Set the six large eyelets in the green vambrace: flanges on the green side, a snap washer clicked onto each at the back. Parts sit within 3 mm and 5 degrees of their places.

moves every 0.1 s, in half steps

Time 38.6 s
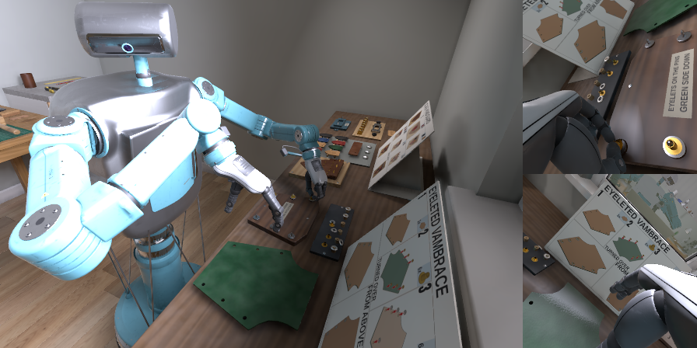C530 R498594366500600500590500457096t515488623i521606624m504606625e432572323 L548638447500600500459500591000t518464607i519447608m507456565e502604529

hold
hold
Lt500498499i500502499
L500498500t499500500i500501500
L500496500t500501500i500499500
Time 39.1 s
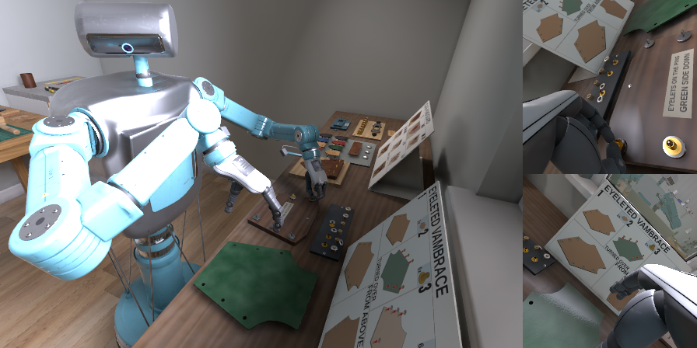C530 R498594365500600500590500457096t515488623i521606624m504606625e432572323 L548638447500600500459500591000t518464607i519447609m507456565e502604529

L502492500t500502500i500498500
L500488500t501503500i500497500
L500486498t500506500i499491500m500501504
L504490486500494500500t500504500m500500506
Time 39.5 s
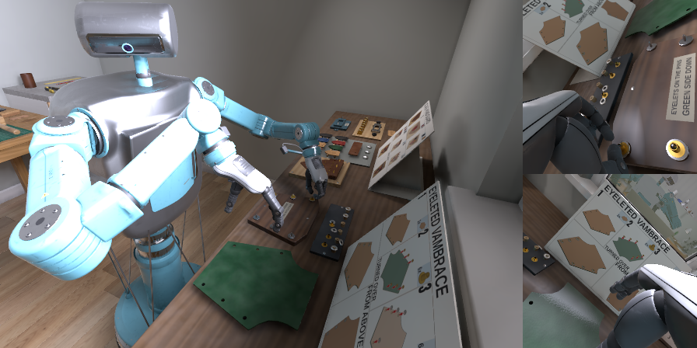C530 R498594366500600500590500457096t515488623i521606624m504606625e432572323 L549636447500600500459500591005t518468606i519441608m507456567e503603529

L510494472500486500500t499501500i499494499m500501507
L516498456500478500500m500500505
L520500446500472500500m500500503
L520500440500470500500m500500502
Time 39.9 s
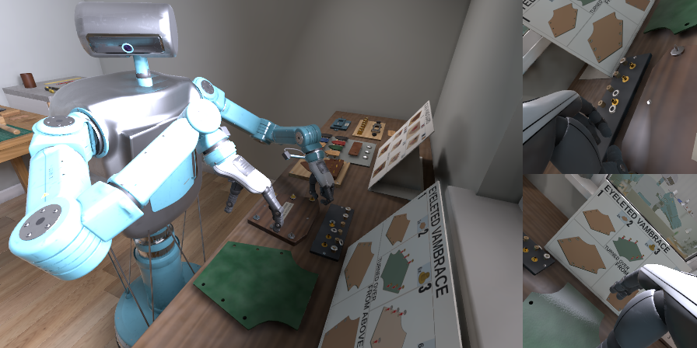C530 R498594365500600500590500457096t515488623i521606624m504606625e432572323 L552635437500600500444500583007t518468606i518437608m507457573e505605520

L520498440500470498500
L520498440500470498500
L520500440500470500500i500501500
L519504438500470500500
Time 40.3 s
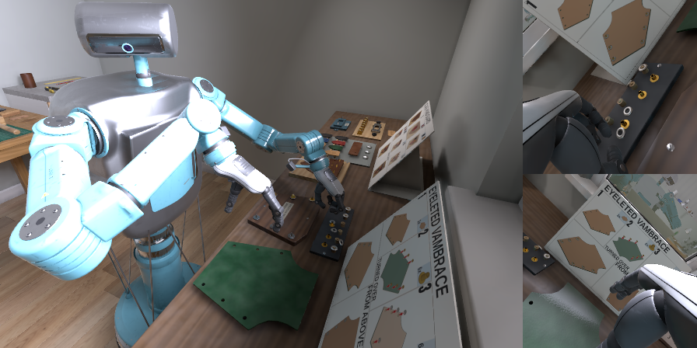C530 R498594366500600500590500457096t515488623i521606624m504606625e432572323 L556635424499600500427500568006t518468606i518437608m507457574e508607506

L520510442500474498500
L516518456500484498500
L508524476
L504522490
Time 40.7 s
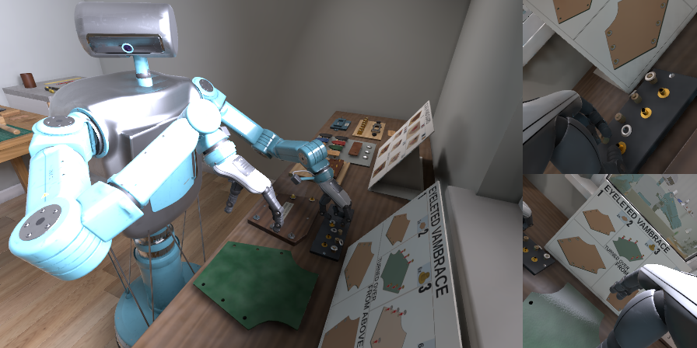C530 R498594365500600500590500457096t515488623i521606624m504606625e432572323 L559639416500600500420500561006t518468606i518438608m507457574e508608495

L500518498
L500514500
L500510500
L500506500
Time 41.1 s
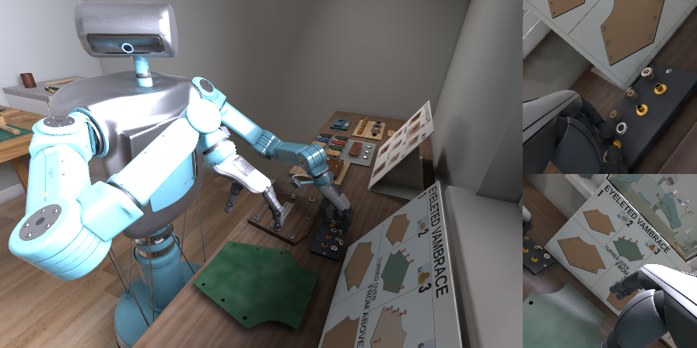C530 R498594365500600500590500457096t515488623i521606624m504606625e432572323 L559642416500600500421500561006t518468606i518438608m507457574e507609495

hold
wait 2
Lt500495500i500505500
hold
Lt500496500i501505500
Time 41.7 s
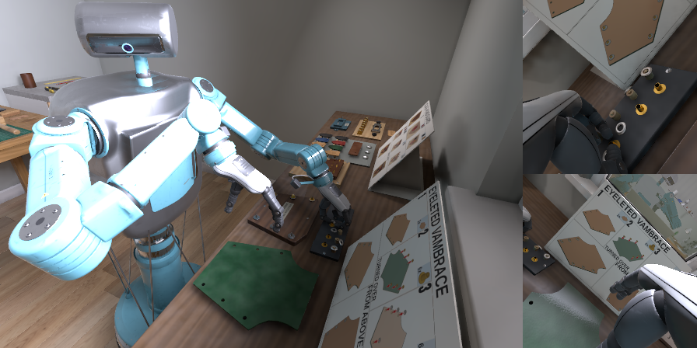C530 R498594365500600500590500457096t515488623i521606624m504606625e432572323 L559642416500600500421500561001t518465607i518441608m507457574e507609495

Lt500498500i501505500
Li501505500
Lt500499500i500505500
Lt500502499i500501499
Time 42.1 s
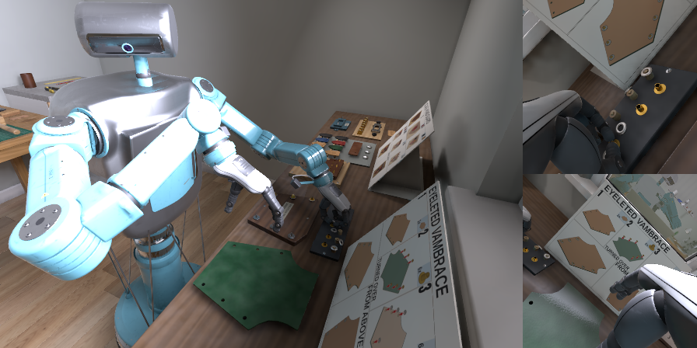C530 R498594365500600500590500457096t515488623i521606624m504606625e432572323 L559642416500600500421500561000t517464607i519445608m507457574e507609495

Lt500499498i500502498m500500498
Lm500500497
Lt501496498i501503498m500500497
Li501503499m500500497
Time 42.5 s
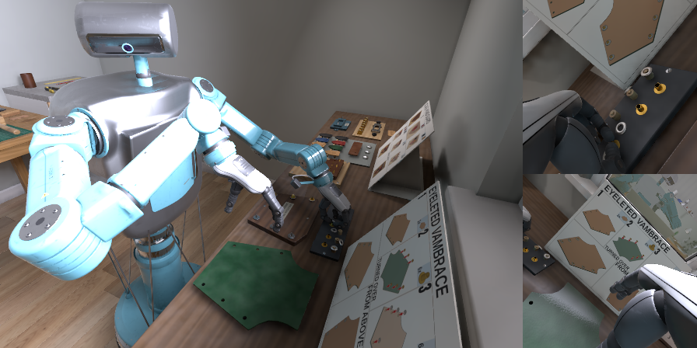C530 R498594365500600500590500457096t515488623i521606624m504606625e432572323 L559642416500600500421500561000t517464606i519446607m507457571e507609495

Lm500500497
Li500503499m500500497
Lm500500497
Lm500500497
